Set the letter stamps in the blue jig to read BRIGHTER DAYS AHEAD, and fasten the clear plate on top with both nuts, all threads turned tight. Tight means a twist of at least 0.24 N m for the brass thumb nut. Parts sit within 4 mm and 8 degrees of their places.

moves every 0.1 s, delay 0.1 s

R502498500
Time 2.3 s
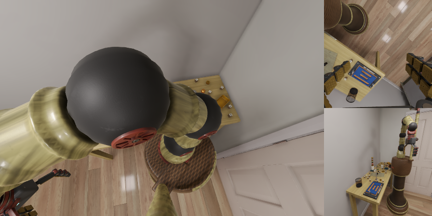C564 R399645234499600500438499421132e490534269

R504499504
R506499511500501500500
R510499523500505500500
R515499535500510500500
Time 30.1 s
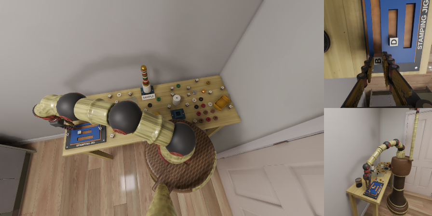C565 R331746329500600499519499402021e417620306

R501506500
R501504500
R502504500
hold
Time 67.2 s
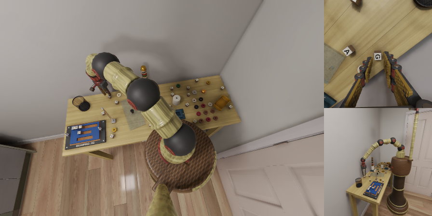C565 R385747401499600500411499546029e445608347

R501509499
R502513499
R501512500
R501510500
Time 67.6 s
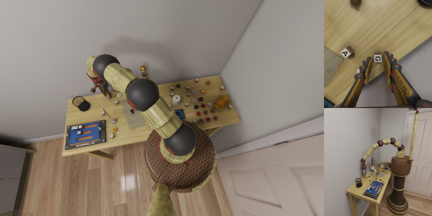C565 R385752401499600500411499546029e444612347

R502508500
hold
R502500499
hold
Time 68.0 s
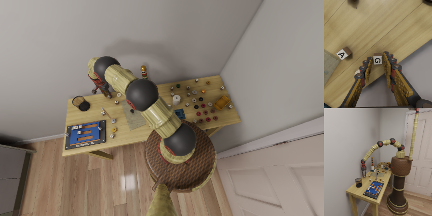C565 R385754401499600500411499546029e444614348

R501498499500500500485
hold
hold
hold
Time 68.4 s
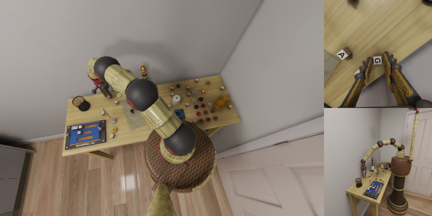C565 R385754401499600500411499546029e444615348

hold
hold
hold
hold
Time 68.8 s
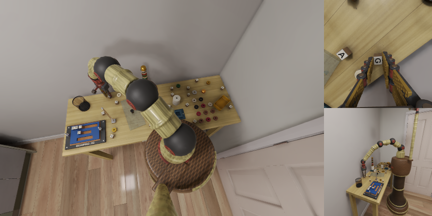C565 R385754401499600500411499546022e444614348

hold
hold
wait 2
R502491499
R501481498
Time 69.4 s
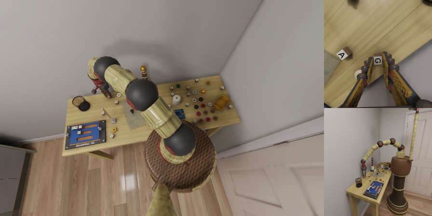C565 R385754401499600500411499546021e444614348

R496467491501503500500
R490459480500507500500
R484457468500512500500
R480462459500516499500
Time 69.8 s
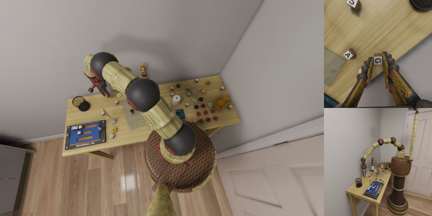C565 R382741396499600501415498552021e444601341

R477470454500519499500
R475476452499520499500
R475483450499520500500
R475488449500519500500
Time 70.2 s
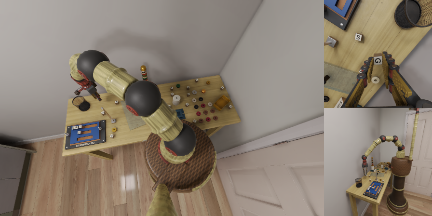C565 R373730378500600501432499573021e439592330

R475491449500519500500
R475492448500520501500
R474494448499520501500
R475497448499519501500
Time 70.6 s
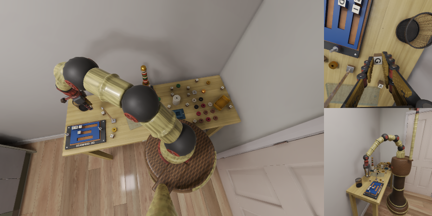C565 R362727356500600502454499589021e434590318

R476506450500519500500
R478515454500518500500
R484525464500512500500
R489528476499506501500
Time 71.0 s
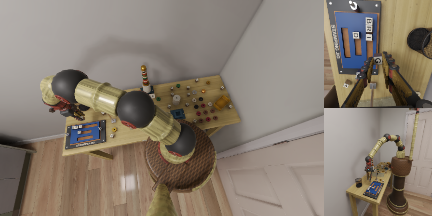C565 R351732337501600501479499598021e427596309

R496523488
R501514497
R503505501
hold
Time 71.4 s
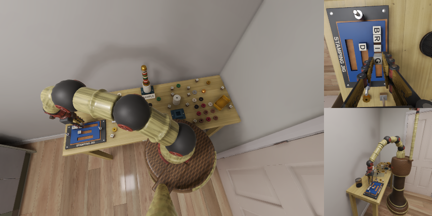C565 R350741332501600501481500598021e426601308

hold
hold
R500505499
R500511499
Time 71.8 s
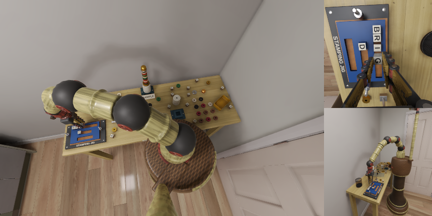C565 R349741332500600501481499598021e424602308

R501514499
R501511500
R502508500
R502507500
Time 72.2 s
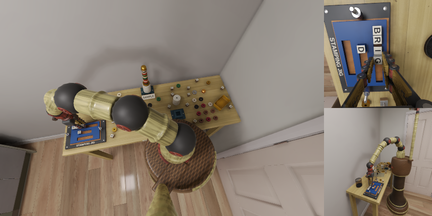C565 R349747332501600501481500598021e424607309

R501504500
R499501499
R497499499
R497498499
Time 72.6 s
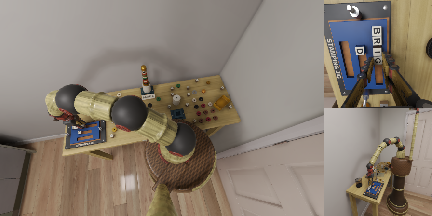C565 R348749332500600501481499598021e423608309

R499499499
R501500500
R501500500
hold
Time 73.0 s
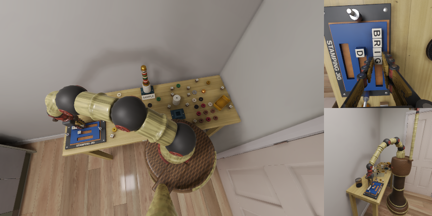C565 R347750332500600501481499598021e422610308

hold
R501498500500500501510
R501498500500500501507e500513499
hold
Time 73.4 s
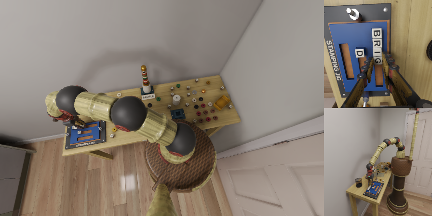C565 R347750332500600501481499598021e422610308

hold
hold
hold
R502497500
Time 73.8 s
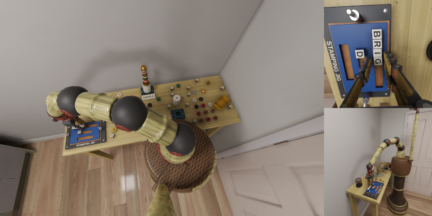C565 R347750332500600501481499598029e423610308

R502491500
R503483500
R505469503500502500500
R510459506500503500500
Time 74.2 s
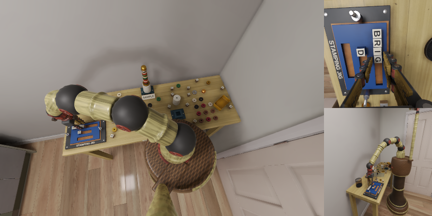C565 R348744332500600501482499598029e425605308

R521456515500506500500
R534462524500508499500
R543470530500509499500
R545475532500510499500
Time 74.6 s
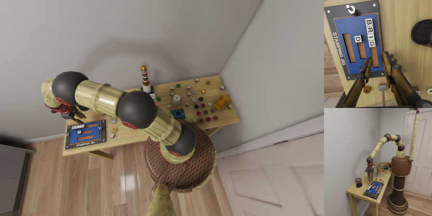C565 R359729340499600501492499600029e433589312

R547479531500510499500
R547480530500510499500
R548482529500509499500
R550483529500509499500
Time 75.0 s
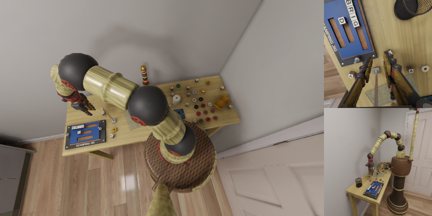C565 R377721352500600501506499600029e444578317

R552487528500510499500
R553490526500510500500
R555496523500510499500
R556500519500510499500
